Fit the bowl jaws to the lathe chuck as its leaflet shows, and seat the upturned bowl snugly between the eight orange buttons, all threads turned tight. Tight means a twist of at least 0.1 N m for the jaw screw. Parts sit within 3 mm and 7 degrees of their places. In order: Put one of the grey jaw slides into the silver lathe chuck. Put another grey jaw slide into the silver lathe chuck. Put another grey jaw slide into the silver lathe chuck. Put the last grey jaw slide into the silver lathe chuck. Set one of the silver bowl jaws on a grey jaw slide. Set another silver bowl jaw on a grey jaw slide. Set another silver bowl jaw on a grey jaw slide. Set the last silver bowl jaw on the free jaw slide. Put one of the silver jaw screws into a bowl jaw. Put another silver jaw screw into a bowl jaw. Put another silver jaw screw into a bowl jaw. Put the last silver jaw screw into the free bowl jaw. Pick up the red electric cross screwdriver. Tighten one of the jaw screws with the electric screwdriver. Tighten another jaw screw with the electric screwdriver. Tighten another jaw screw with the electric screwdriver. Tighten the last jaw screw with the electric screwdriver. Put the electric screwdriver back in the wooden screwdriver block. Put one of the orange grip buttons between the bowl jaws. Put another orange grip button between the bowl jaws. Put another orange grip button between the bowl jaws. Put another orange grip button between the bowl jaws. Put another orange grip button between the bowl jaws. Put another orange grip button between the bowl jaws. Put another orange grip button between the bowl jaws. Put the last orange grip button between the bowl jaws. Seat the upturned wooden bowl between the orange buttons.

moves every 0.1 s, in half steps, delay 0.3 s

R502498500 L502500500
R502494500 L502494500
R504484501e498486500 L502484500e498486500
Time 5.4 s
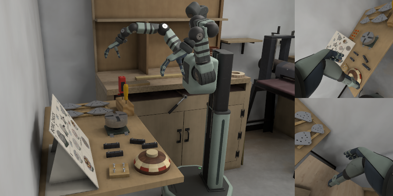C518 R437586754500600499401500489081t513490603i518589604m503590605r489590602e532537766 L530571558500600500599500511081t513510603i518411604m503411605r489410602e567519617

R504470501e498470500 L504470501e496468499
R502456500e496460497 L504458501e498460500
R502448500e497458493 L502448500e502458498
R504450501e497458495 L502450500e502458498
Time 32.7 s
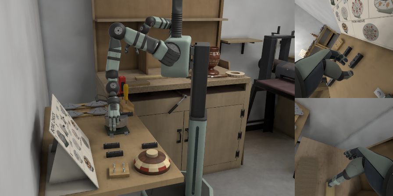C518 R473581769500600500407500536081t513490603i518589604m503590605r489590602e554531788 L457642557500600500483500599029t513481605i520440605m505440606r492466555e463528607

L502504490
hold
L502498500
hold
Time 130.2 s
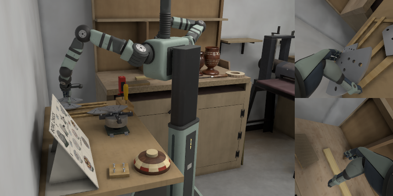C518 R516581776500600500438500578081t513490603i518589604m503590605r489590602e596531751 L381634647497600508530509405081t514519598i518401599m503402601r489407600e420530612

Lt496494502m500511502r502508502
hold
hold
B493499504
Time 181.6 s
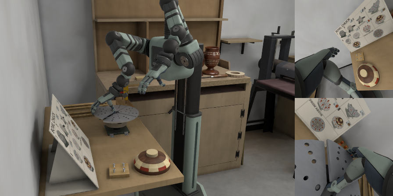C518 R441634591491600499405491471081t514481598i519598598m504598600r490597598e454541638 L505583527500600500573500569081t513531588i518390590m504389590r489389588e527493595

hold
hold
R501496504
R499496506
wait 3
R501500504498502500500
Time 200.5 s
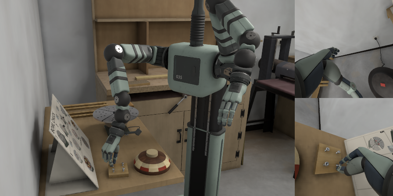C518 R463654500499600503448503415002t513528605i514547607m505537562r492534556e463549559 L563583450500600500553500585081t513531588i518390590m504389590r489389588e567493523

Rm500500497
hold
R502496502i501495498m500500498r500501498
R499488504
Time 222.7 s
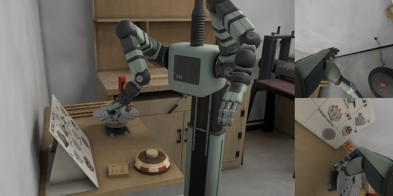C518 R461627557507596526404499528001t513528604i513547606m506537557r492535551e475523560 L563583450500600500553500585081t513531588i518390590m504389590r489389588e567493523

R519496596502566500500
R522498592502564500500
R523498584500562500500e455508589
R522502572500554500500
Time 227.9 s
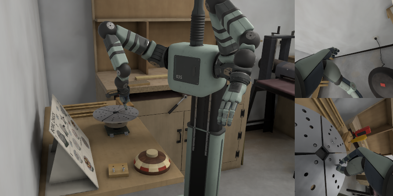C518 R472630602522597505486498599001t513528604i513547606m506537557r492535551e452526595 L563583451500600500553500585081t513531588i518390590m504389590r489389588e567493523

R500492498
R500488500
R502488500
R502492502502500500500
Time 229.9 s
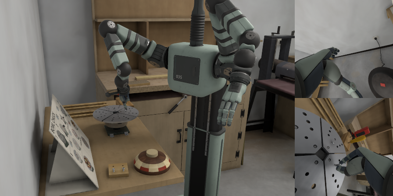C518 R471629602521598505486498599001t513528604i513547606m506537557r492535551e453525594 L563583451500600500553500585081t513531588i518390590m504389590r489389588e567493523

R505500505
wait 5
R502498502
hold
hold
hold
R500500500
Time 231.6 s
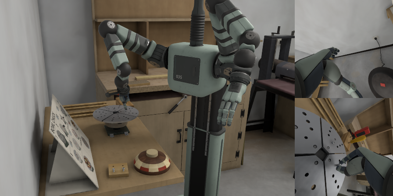C518 R471629602521598505486498599001t513528604i513547606m506537557r492535551e453525594 L563583451500600500553500585081t513531588i518390590m504389590r489389588e567493523

R503502505
R505502503
R505502503
hold
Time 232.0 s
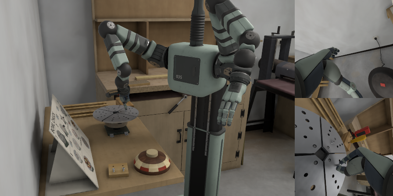C518 R471630603521598505486498599001t513528604i513547606m506537557r492535551e452526594 L563583451500600500553500585081t513531588i518390590m504389590r489389588e567493523

R502500502
hold
hold
hold
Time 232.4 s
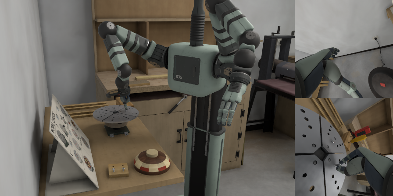C518 R472630603521598505486498599001t513528604i513547606m506537557r492535551e452526594 L563583451500600500553500585081t513531588i518390590m504389590r489389588e567493523

R500500498
R500502498
R502504500
R502504500
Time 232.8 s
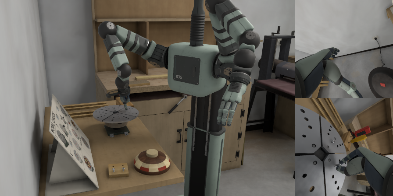C518 R472630603521598505486498599001t513528604i513547606m506537557r492535551e452526594 L563583451500600500553500585081t513531588i518390590m504389590r489389588e567493523

R500504500
hold
R502500500
R502500498
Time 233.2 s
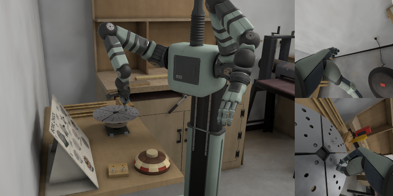C518 R472631603521598505486498599001t513528604i513547606m506537557r492535551e452527594 L563583451500600500553500585081t513531588i518390590m504389590r489389588e567493523

R504500501
R505500503
R503500505
R499500504
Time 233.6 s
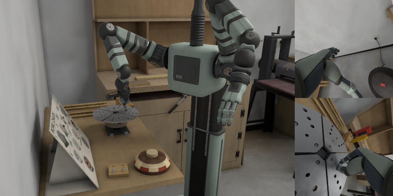C518 R471632602521598505486498599001t513528604i513547606m506537557r492535551e452527593 L563583451500600500553500585081t513531588i518390590m504389590r489389588e567493523

R498500502
hold
R502502498
hold
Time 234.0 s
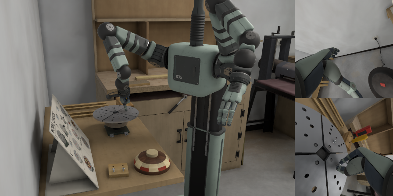C518 R471632603521598505486498599001t513528604i513547606m506537557r492535551e452527593 L563583451500600500553500585081t513531588i518390590m504389590r489389588e567493523

R504502501
hold
hold
R502500502
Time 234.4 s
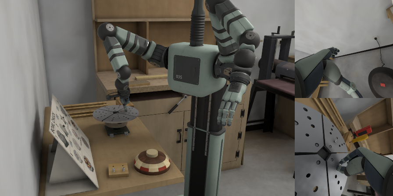C518 R471633602521598505486498599001t513528604i513547606m506537557r492535551e452528593 L563583451500600500553500585081t513531588i518390590m504389590r489389588e567493523

hold
hold
hold
Rt501503499i501497499
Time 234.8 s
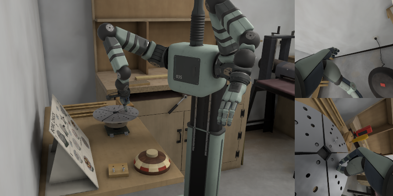C518 R472633603521598505486498599001t513528604i513547606m506537557r492535551e451528593 L563583451500600500553500585081t513531588i518390590m504389590r489389588e567493523

Rt500499500i500499500
Ri500501500
hold
Rt500499500i500501500
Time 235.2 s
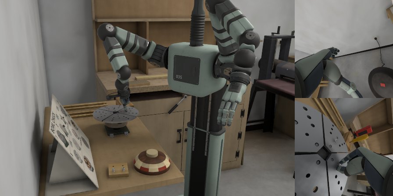C518 R472633603521598505486498599002t513528605i514547606m506537557r492535551e451528593 L563583451500600500553500585081t513531588i518390590m504389590r489389588e567493523

Ri500502500
Rt500495500i499505500
Rt500494500i499508499m500500502r500499502
Rt500495500m500499503r500499503
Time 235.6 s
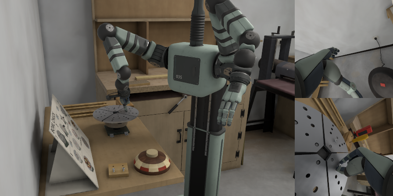C518 R472633603521598505486498599004t513526605i513549606m506537557r492535551e451528593 L563583451500600500553500585081t513531588i518390590m504389590r489389588e567493523

Rt500499500m500499503r500499503
Rt500501500i500501500m500499503r500500502
Rm500500502r500500502
hold
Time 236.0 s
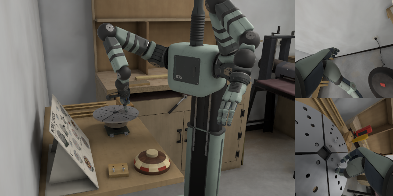C518 R472633603521598505486498599013t513521605i513556605m506536560r492534554e451528593 L563583451500600500553500585081t513531588i518390590m504389590r489389588e567493523

hold
R502494500
R502490500
R502484500
R501478496500496500500e504484509
R495474485500488500500
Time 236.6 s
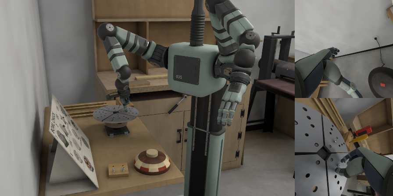C518 R471632603521598505486498599012t513522605i513556605m506536562r492534556e452528593 L563583451500600500553500585081t513531588i518390590m504389590r489389588e567493523

R488478471500478500500i500501500
R479486451500464500500
R477494434500454498500
R474500417500444498500
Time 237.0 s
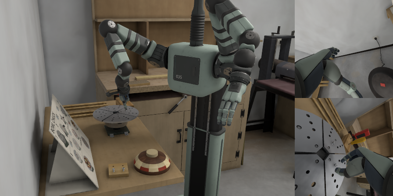C518 R470628600520598506479498598012t513522605i513556605m506536562r492534556e453524594 L563582451500600500553500585081t513531588i518390590m504389590r489389588e567493523

R472506408500438498500
R473510405500438498500
R477510403500438498500
R481514402498438498500e538516443
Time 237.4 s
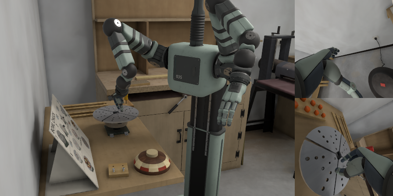C518 R464627584518597514444498583012t513522605i513557605m506536562r492534556e460522579 L563583451500600500553500585081t513531588i518390590m504389590r489389588e567493523

R484518399498438498500e535522448
R488522398500438498500
R493524396500438500500
R499524396500438500500
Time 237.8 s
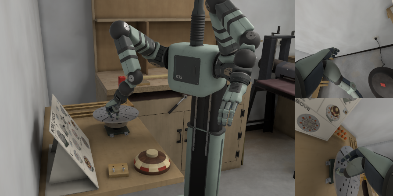C518 R458630559510597522409499542012t513522605i513557605m506536562r492534556e472525561 L563583451500600500553500585081t513531588i518390590m504389590r489389588e567493523

R503524396500438500500
R507524397500438500500
R510524400500438498500
R515524399500438498500
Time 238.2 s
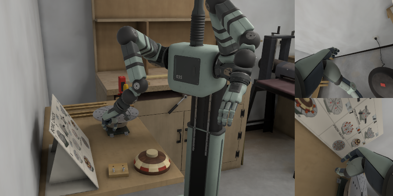C518 R457636535498597526400499495012t513522605i513557605m506536562r492534556e481530551 L563583450500600500553500585081t513531588i518390590m504389590r489389588e567493523

R519524400500440500500e503536484
R522524400500440500500e497538487
R523524407500440500500e496534491
R523522419500448500500e493534494
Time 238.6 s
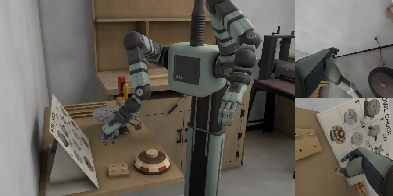C518 R459640515488596524411500455012t513522605i513557605m506536562r492534556e486534547 L563583450500600500553500585081t513531588i518390590m504389590r489389588e567493523

R519518437498458500500
R515512458498470500500
R509506475500482500500e494516499
R504502491500492500500
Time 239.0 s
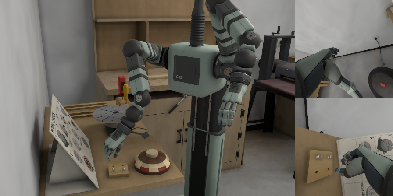C518 R464646493478596517440501420012t513522605i513557605m506536562r492534556e485543544 L563583450500600500553500585081t513531588i518390590m504389590r489389588e567493523

R500500500
hold
hold
hold
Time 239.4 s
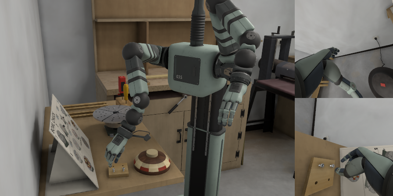C518 R465647489476596515447501415012t513522605i513557605m506536562r492534556e485545544 L563583450500600500553500585081t513531588i518390590m504389590r489389588e567493523

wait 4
R499498506
hold
hold
hold
R499506504
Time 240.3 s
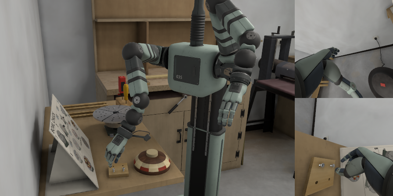C518 R465647489476596515447501415012t513522605i513557605m506536562r492534556e485545544 L563583450500600500553500585081t513531588i518390590m504389590r489389588e567493523

R499514504498500500500
R501520504
R499524506
R499522506
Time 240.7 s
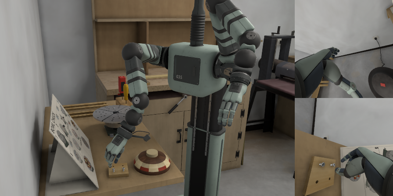C518 R465648489477596515447501415012t513522605i513557605m506536562r492534556e485546544 L563583450500600500553500585081t513531588i518390590m504389590r489389588e567493523

R501516504
R502508502
hold
hold
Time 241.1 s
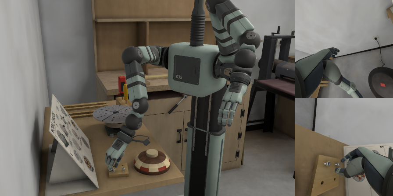C518 R465654490477596515447500415012t513522605i513557605m506536562r492534556e485550543 L563583450500600500553500585081t513531588i518390590m504389590r489389588e567493523

Rt500502500i500498500
R500498502498500498500t500505500i500495500
Rt500505500
R499498504t500505500i501495500
Rt500505500i501495500
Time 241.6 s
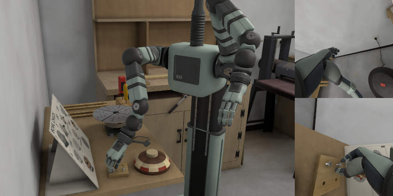C518 R465654490477596514447500415010t513524605i513555605m506536562r492534556e484551543 L563583450500600500553500585081t513531588i518390590m504389590r489389588e567493523

Rt500505500i501495500
Rt500505500i500495500
Rt500503499i500497499
Rt500504498i500495498m500500498r500500498
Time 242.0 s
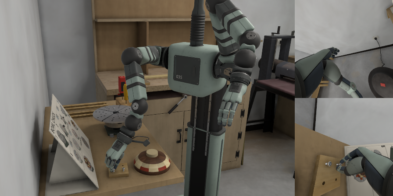C518 R465654490478596514447500415002t513529605i514550606m506536562r492534556e484550543 L563583450500600500553500585081t513531588i518390590m504389590r489389588e567493523

hold
Rt500507498i501493498m500500497r500500497
Ri501494499
hold
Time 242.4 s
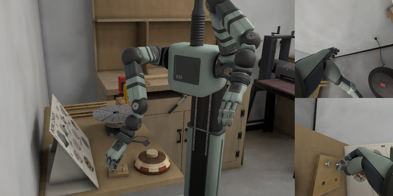C518 R465654490478596514447500415001t513529605i513549605m506536561r492534554e484550543 L563583450500600500553500585081t513531588i518390590m504389590r489389588e567493523

R502496502m500500498r500501498
R502488502
R500478502
R499472504
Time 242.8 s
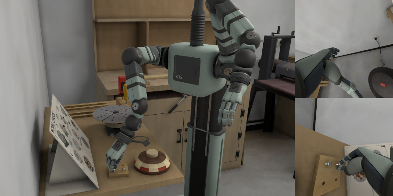C518 R465654490478596514447500415000t512530604i513549606m506536558r492534552e484550543 L563583450500600500553500585081t513531588i518390590m504389590r489389588e567493523

R499474504
R499484504
R500494502
hold
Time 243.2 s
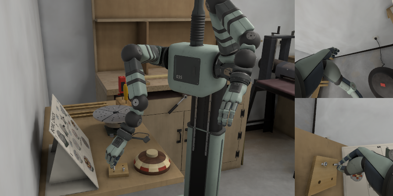C518 R465650490478596514447500415000t512531604i513549606m506537557r492535551e484547544 L563583450500600500553500585081t513531588i518390590m504389590r489389588e567493523

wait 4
R502496502
R499492504
R498486512500504500500
R495482524500510502500
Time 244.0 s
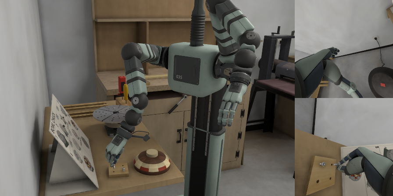C518 R465648490478596514447500415000t512531604i513549606m506537557r492535551e484546544 L563583450500600500553500585081t513531588i518390590m504389590r489389588e567493523

R492478541500518502500t502505499
R488474561500528500500
R483470582500538500500
R479470600502546500500
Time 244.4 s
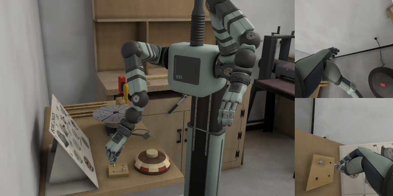C518 R464646492478596515444500417000t512531604i513549606m506537557r492535551e484543545 L563583450500600500553500585081t513531588i518390590m504389590r489389588e567493523

R478470608502552500500
R476470607500552500500
R475470609502552500500
R477470610502552500500
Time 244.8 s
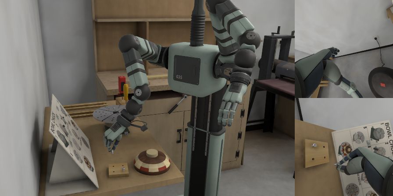C518 R461640509483596521423500436000t514530605i513548606m506537557r492535551e480536549 L563583450500600500553500585081t513531588i518390590m504389590r489389588e567493523

R477470610502554500500
R475470609502554500500t499503499e480468537
R476472605502550500500t499499501i500501501m500500505r500499505e482468539
R488482567502532500500t498502500i500498500
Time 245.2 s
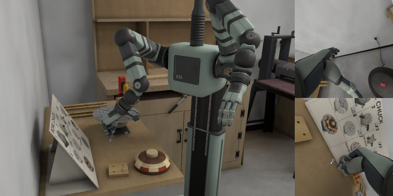C518 R457634533492596526404500471000t514534604i514544605m506537557r492535551e475530556 L563583450500600500553500585081t513531588i518390590m504389590r489389588e567493523

R497494524t499503500i500497500
Rt500504499i501495499m500500501r500500501
Rt500504498i501495498m500500498r500500498
R502498502500500500500t500505498i501494498m500500497
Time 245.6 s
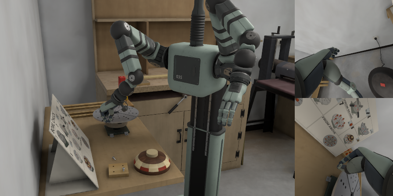C518 R453628554502596527400500505000t513534605i514545606m506536562r492534555e470524564 L563582451500600500553500585081t513531588i518390590m504389590r489389588e567493523

Rr500500497
Rm500500498
R502500502m500500498r500500498
Rt500503500i500498500
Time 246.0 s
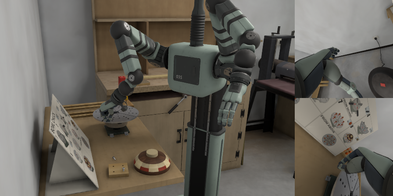C518 R453628554502596528400500505000t513534604i514543605m506536560r492534554e470524564 L563583450500600500553500585081t513531588i518390590m504389590r489389588e567493523

Rt500492502i499512502m499500500
Rt500477503i498530502m500500502r500500501
Rt499469501i499541499m500500504r500500503
Rt501465498m500500504r500500504
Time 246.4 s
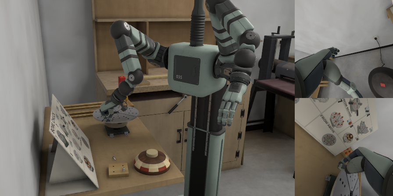C518 R453628554502596528400500505000t512533605i514545606m505536558r492534552e470524564 L563583451500600500553500585081t513531588i518390590m504389590r489389588e567493523

Rt501473496m500500502
Ri500510497m500500501
hold
hold
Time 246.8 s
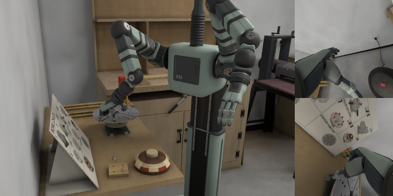C518 R453628554502596528400500505045t512501606i513581606m505536562r492534555e470524564 L563583451500600500553500585081t513531588i518390590m504389590r489389588e567493523

hold
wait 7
R503504496494496501500
R504510489488490500500t500505501i500499500
R509520477480484500500t500504501i500498500
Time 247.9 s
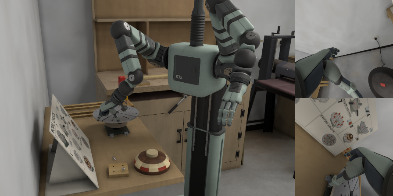C518 R453628554502596528400500505059t513490603i513586605m505536562r492534556e470524564 L563583451500600500553500585081t513531588i518390590m504389590r489389588e567493523

R515530468472476498500t500505501
R519540459464468497500t500505499i500498499
R522548451456462493500t500508495i500497496
R524548452455462489500t500507494i500495492
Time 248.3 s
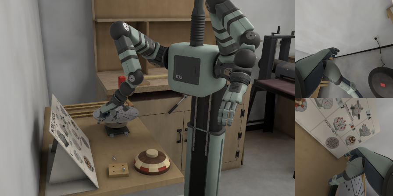C518 R453631550500598519400500498054t513493604i513583606m505536562r492534556e469525564 L563583451500600500553500585081t513531588i518390590m504389590r489389588e567493523

R523544456460466486500t499506493i500494489
R522540462466470487500t499505493i500494488
R521536468470474488500t500506493i501492492
R521530470472476488500t501508494i501491496
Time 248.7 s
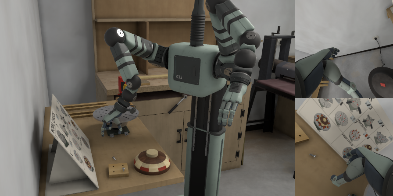C518 R458641539504599490404501471042t513501601i513576604m505536562r492534556e462533567 L563583450500600500553500585081t513531588i518390590m504389590r489389588e567493523

R518526471474478487500t501510496i501491498
R515524475480480488500t501511498i500495500
R515520479484484490500t500506499i500495500
R511514486487488493500i500495500
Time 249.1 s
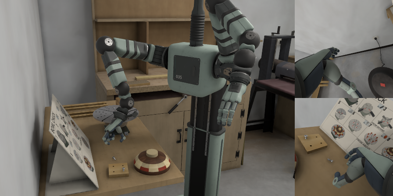C518 R463649530517594469412501452030t513509593i513567592m505536562r492534556e450544580 L563583451500600500553500585081t513531588i518390590m504389590r489389588e567493523

R508510491491492496500
R505504497495496497500
Rt501503500i500499500
hold
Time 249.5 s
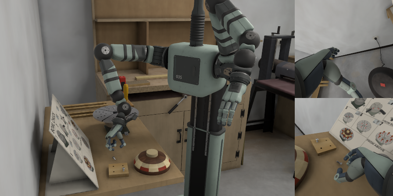C518 R466654526528588461418500442017t514518590i514559592m505536562r492534556e448552583 L563583451500600500553500585081t513531588i518390590m504389590r489389588e567493523

Rt501504500
Rt500500499i501498499r500500499
Rt499500500i500499500r499500500
Ri500499500r499500500
